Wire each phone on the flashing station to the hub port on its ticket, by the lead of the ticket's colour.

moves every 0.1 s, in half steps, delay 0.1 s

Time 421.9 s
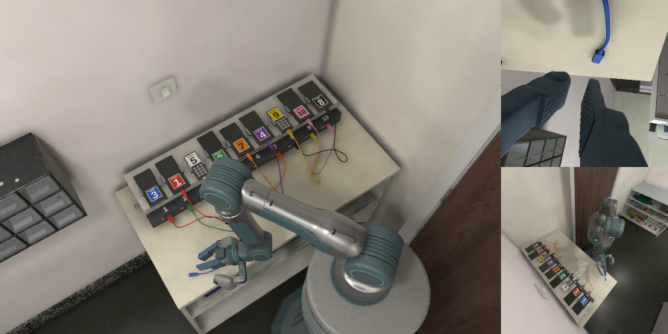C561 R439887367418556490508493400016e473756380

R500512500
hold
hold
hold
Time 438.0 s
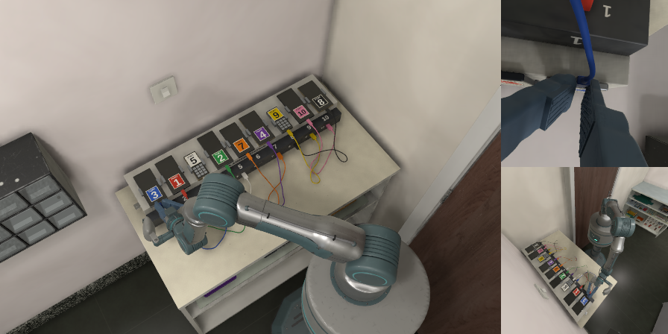C561 R402875420443547567420485443010e469753368

hold
R503496503
R501496506
R498496510499500503500
R493494516
R489494520503500501500
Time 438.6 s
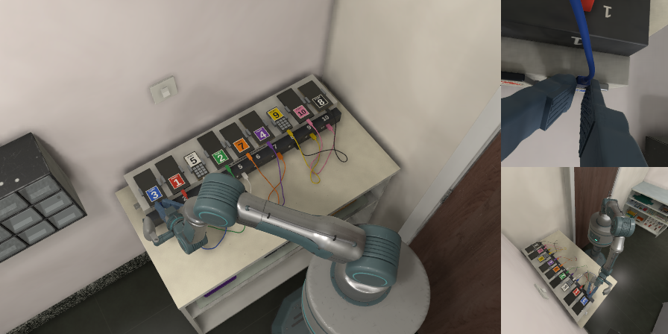C561 R402875420443548567420485443010e469753368

R484494524504500498500
R484492525
R486490528502500506500
hold
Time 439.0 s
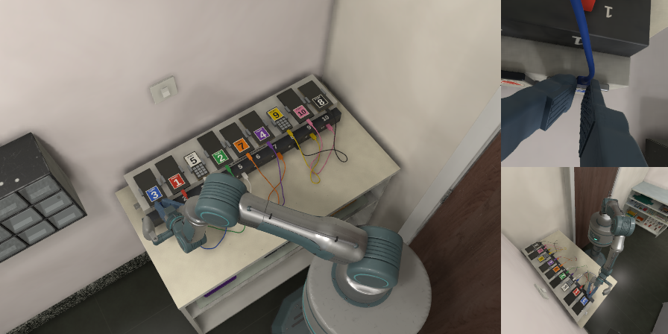C561 R402875420444550567419486443010e470753369

R486492525506502505500
R491494518
R495496510
R499496504
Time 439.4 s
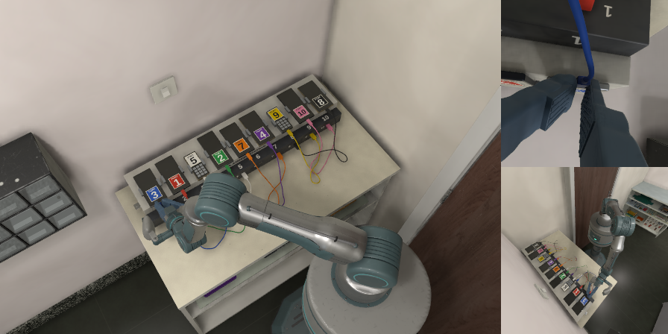C561 R402875420444549567419485443010e469753369

R503498501
R506498498
R505498496
hold
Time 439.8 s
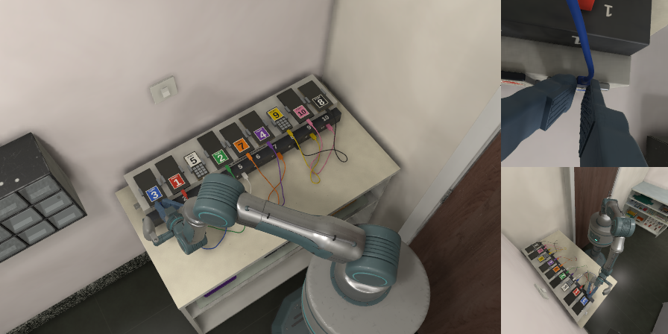C561 R402875420443547568419485443010e469753368

R507498497
hold
hold
R504498498500500500514
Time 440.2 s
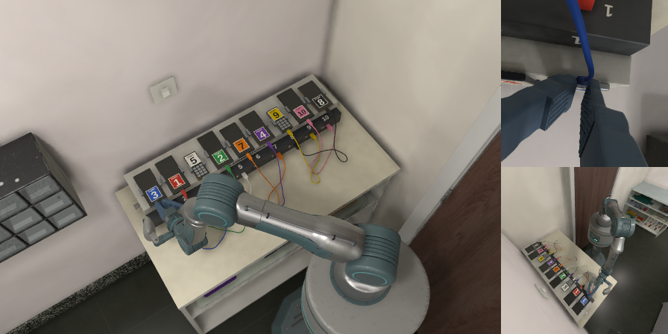C561 R402875420443546568419485443010e469754368

R502498499
hold
R502496499
R500494500
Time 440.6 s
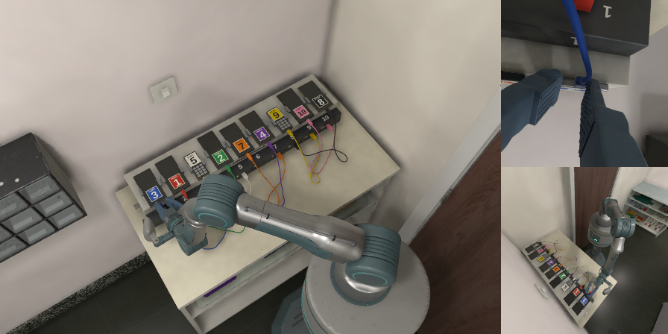C561 R402875420443546568419485443024e469754368

R499492498
R500484496
R504472494
R514458482493500495500
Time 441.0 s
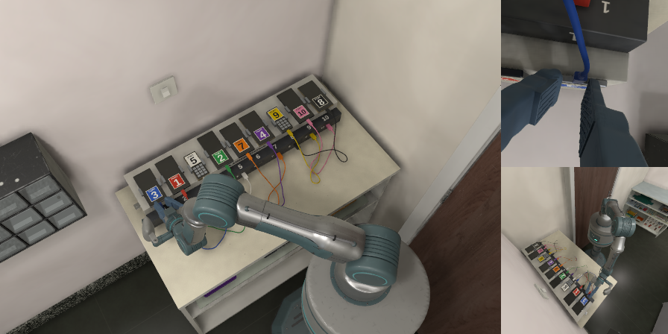C561 R402873419443546568419485443024e469753367

R524448471484500490500
R533444456477500485500
R538448449475500481500
R538450447476500480500
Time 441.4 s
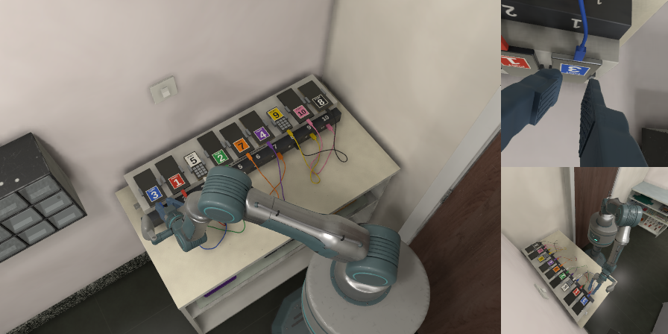C561 R406863413447558562418485445024e474739365

R535456452477500481500
R528466464482500483500
R519478478488500487500
R509488488
